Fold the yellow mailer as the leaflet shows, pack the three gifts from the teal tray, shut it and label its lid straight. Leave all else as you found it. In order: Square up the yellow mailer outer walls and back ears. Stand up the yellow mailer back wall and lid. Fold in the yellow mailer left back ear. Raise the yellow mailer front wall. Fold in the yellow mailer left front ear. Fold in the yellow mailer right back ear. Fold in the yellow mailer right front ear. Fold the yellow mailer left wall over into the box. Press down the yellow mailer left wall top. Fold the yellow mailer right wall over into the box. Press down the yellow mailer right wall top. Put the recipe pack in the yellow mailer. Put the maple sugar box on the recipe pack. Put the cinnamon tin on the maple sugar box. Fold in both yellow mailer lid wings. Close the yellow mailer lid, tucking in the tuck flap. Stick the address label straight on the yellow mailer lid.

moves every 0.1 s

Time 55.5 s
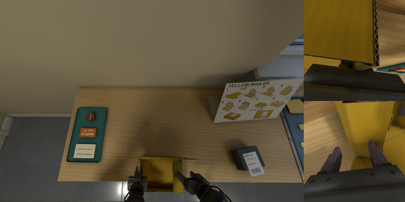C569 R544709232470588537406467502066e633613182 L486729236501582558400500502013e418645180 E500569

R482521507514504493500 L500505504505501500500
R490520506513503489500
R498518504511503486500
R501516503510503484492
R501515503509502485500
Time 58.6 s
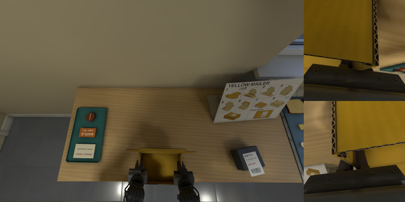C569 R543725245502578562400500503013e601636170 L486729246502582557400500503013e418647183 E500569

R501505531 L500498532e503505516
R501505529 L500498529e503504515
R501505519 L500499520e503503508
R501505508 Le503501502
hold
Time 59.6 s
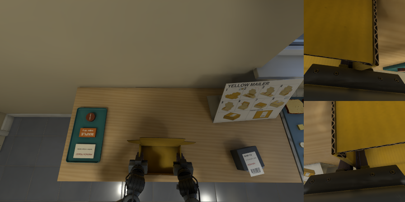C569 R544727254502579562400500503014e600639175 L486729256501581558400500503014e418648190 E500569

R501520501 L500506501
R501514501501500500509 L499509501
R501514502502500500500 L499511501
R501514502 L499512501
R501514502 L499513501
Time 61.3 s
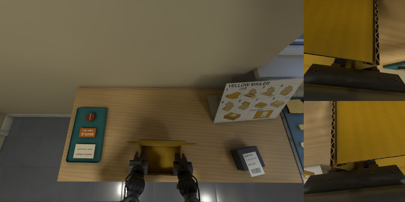C569 R544728254502580560400501503034e600639176 L486728256502580561400500503034e418648189 E500569

hold
R500500501 L499500499
R500489501 L499489499
R500479501 L500479499
R500484500 L500484500
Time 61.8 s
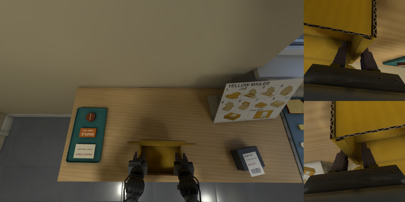C569 R544722254502579561400500503034e601638175 L486722256502579561400500503034e418648188 E500569

R500495500
hold
hold
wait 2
R499501500
R499502500
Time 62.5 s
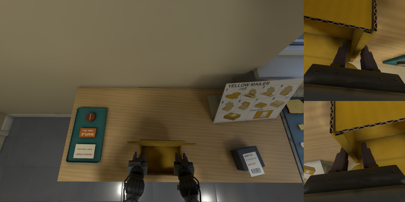C569 R544722254502579562400501503034e601638174 L486722256502579561400500503034e417648187 E500569

hold
hold
hold
R500482500 L500482500e497500501
R500466500 L500466500
R500475500 L500475500
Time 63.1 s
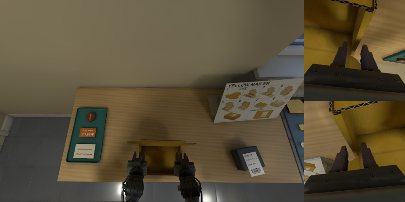C569 R543716255502579562400500503034e603636173 L486716256502579562400500503034e416647187 E500569

hold
hold
R500500500 L500500500
R503498499500499500526 L499497499500500500540
R520490495 L494480496500500500540e497495488
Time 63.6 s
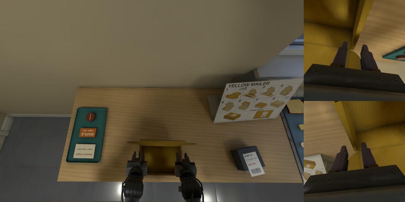C569 R544712255502579562400500503034e604636173 L486712256502579561400500503034e416647187 E500569

R538482491501498501500 L487464493500501500540e495488471
R539481493502492503500 L479465492498505502540e484483471
R530483499503486505500 L471475493496510504540e469481487
R524484505504483506500 L467484496496514506534e457480503
R521485506504483506500 L469491495495515506500e452479512
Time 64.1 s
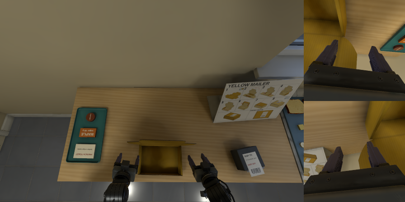C569 R561702253485576564401495484060e633613182 L473696252506582557402495517084e403638178 E500569

R520486508503482506500 L470495495494516506500
R518486511503482507500 L469497497494516505500
R517486515503482507500 L469499499495516505500
R515487518503482506500 L468501498495516505500
R512488521504483506500 L469503498494516505500
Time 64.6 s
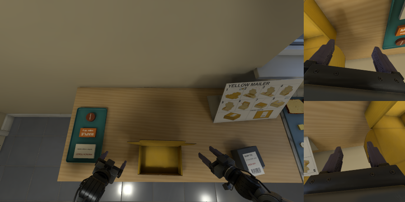C569 R570695258459569559412486455060e647589201 L458695250512588547411489544092e375619192 E500569

R508489524504483506500 L469503499494516506500
R505491526504482506500 L468504500494516506500
R502492527504482506500 L469506500493516505500
R498493526503482506500 L468507501493516505500
R495495526503483506500 L468507501493516505500
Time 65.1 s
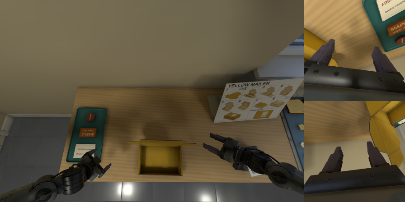C569 R573690273431558543437481425060e648586208 L439697251514594531432486572092e361595207 E500569

R491496526503483506500 L468507503494516505500
R486498524503482506500 L468508504494516506500
R482499520503482506500 L469508505493516506500
R478501516503483506500 L469508506494515505500
R474503511504483506500 L469508507494515505500
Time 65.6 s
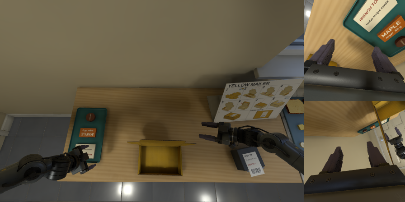C569 R565688285414547521467481408060e642604214 L422701253511598516458489590092e359587212 E500569

R471504506504482506500 L470508507494516506500
R471504500503482505500 L471509509494516506500
R473505495503483505500 L470509509494516506500
R484504495502490503500 L471509510494516506500
L473508510495515505500
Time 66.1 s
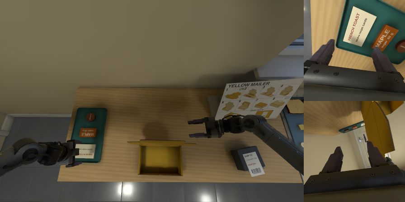C569 R551690286407537497497485401060e633616229 L405706258503600503488497599092e360591214 E500569

R501501499 L485505506497509503500
R500500500 L494502501
hold
hold
L503522501500502500500
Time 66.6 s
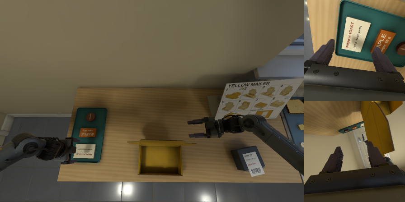C569 R551690285407537497497485401060e633616229 L401707259500600500496500600092e360592215 E500569

L504544502500504500500
L505552501500503500500
L502548500500503501500
L500533500
L500517500
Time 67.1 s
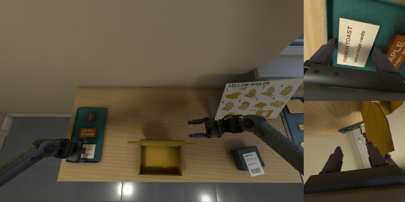C569 R551690285407537497497485401060e633616229 L402731260500600500502500600092e368610215 E500569

L499506500
hold
hold
L500500500500500500460
L500500500500500500460
L500500500500500500460
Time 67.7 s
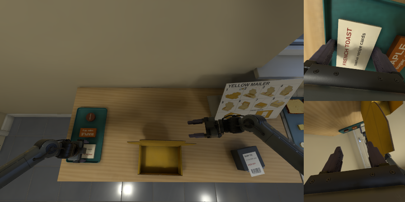C569 R551691285407537497497485401060e633616229 L402732260500600500502500600092e368611215 E500569

hold
L500500500500500500460
L500500500500500500490
L500500500500500500490
L500500500500500500490
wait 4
L500479499
L501459497
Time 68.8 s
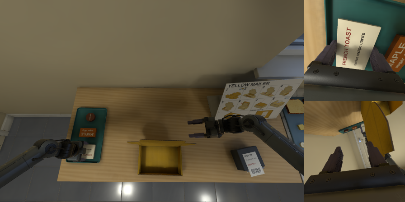C569 R551690285407537497497485401060e633616229 L402731259500600500502500600079e367609215 E500569

L503452493
L510456488
L520463484
L530472481
L540483483
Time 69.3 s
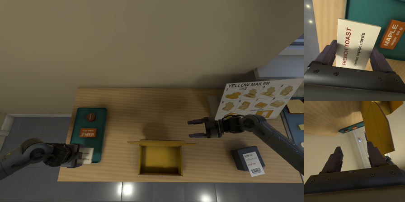C569 R551691286407537497497485401060e633616229 L410707253499600500502500600079e361595214 E500569

L545491487
L547496491
L548498493
L548500496
L548501498e530541522
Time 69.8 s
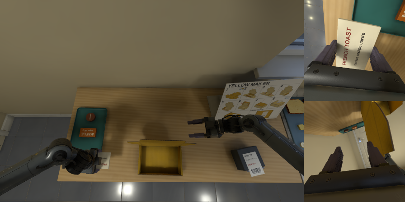C569 R551691285407537497497485401060e633616229 L436704248500600500502500600079e371615217 E500569

L549501499500501500500e532534535
L548500500e535528544
L546500500e536519552
L545499500499500500500e538506562
L546498500e544497569
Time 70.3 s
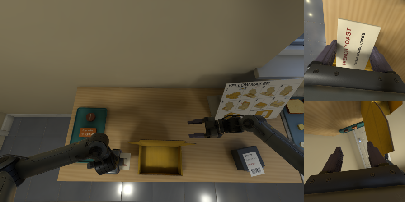C569 R551691285407537497497485401060e633616229 L462704247500600500503500600079e390627243 E500569

L548498499e553493567
L550498498e560492558
L551498498e563491547
L551499498e565489538
L551501498e565485531
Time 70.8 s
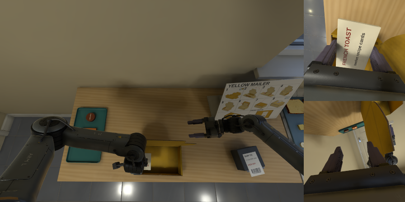C569 R551691286407537497497485401060e633616229 L487704247500600500503500600079e423622272 E500569

L550507498e563483523
L548515499e555492510
L539526499e539506495
L528537499e525515487
L516545500e514518484
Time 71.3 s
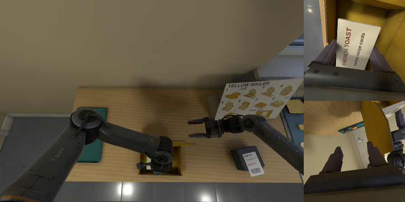C569 R551691285407537497497485401060e633616229 L512715246499600500503500600079e450622275 E500569

L507549500e508518484
L502539500
L500522500
L499509500
L499503500500500500513
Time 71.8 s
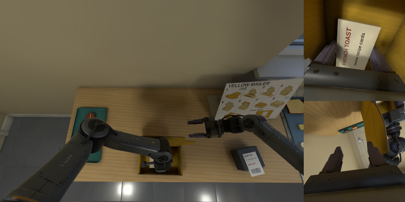C569 R551690286407537497497485401060e633616229 L515732246500600500503500600079e452627270 E500569

hold
L499500500
hold
hold
hold
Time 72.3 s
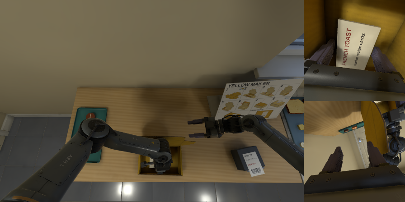C569 R551690285407537497497485401060e633616229 L514732246500600500503500600092e452628270 E500569

L496477500500500500483
L491455501
L482450502e480481518
L474455501e480473522
L465461500e476469523
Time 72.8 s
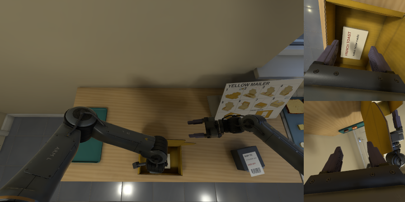C569 R551691285407537497497485401060e633616229 L505711247500600500503500600075e444619277 E500569

L458467501e471466522
L451474501e465466518
L449480503e456472509
L448486505e445480499
L447490507e437485489
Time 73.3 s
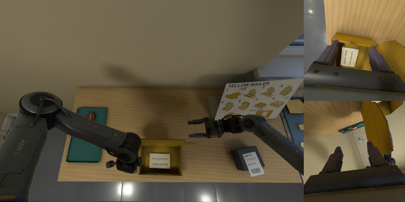C569 R551691286407537497497485401060e633616229 L478699249500600500503500600075e422604284 E500569

L447494508500501500500
L447497510
L447499512
L448501515
L449503517
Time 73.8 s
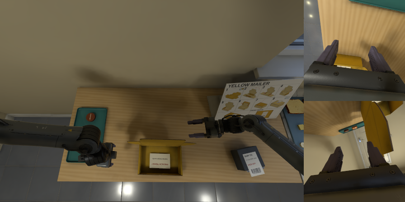C569 R551691286407537497497485401060e633616229 L452698254500600500504500600075e387593269 E500569

L450504519e455483457
L451506521e465487459
L452508523
L453508527
L455509529500501500500
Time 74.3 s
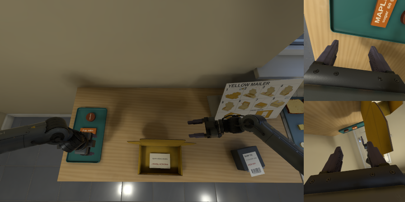C569 R551690285407537497497485401060e633616229 L423702268500600500504500600075e369585249 E500569

L457509531
L459510533
L461511536
L466510535e505499510
L480506522
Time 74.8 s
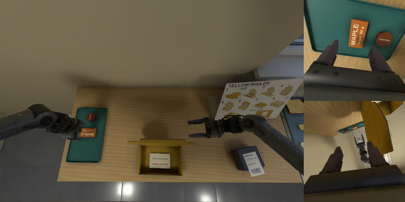C569 R551691286407537497497485401060e633616229 L402707286500600499505501600075e367584247 E500569

hold
hold
L500500500
L500503501
L502521501501499500500
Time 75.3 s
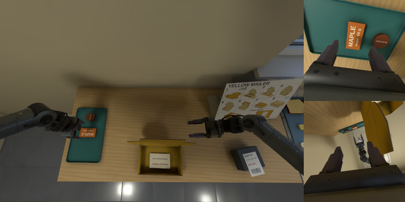C569 R551691286407537497497485401060e633616229 L402709287500600500504500600075e368584249 E500569

L504541501500498500500
L503551500500498500500
L502548500
L500533499
L500517500
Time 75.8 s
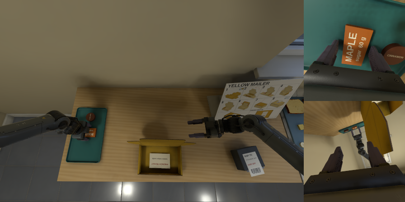C569 R551690285407537497497485401060e633616229 L403731287500600500502500600075e377598256 E500569

L500506501
hold
L500500500
L499500500500499500460
L500500500500499500460
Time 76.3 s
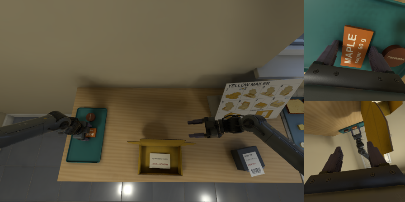C569 R551691286407537497497485401060e633616229 L403732287500600500502500600075e378599256 E500569

L500500500500500500460e502499504
L500500500500500500460
L500500500500500500460
L500500499500500500490
L500500500500500500490
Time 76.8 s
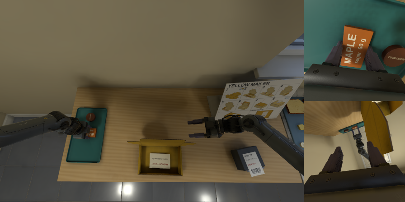C569 R551690286407537497497485401060e633616229 L403732287500600500502500600054e378598257 E500569

L500500500500500500490
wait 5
L500478496
L500457490
L501454480
L506461470
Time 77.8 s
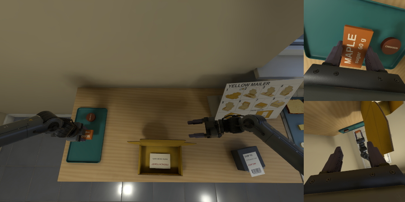C569 R551690286407537497497485401060e633616229 L403716281500600500502500600054e370590250 E500569

L513468463
L517475460e488487479
L524482459e493494485
L531488461499501500500e495503488
L537493464
